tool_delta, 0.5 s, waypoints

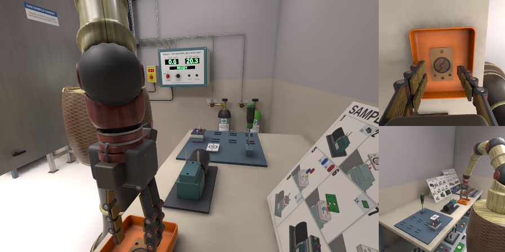R -104 279 267, 0 100 1, -97 0 26, 57. Camera 336, -1 28 96, 100 3 0

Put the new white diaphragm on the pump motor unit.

R416490406500500500505
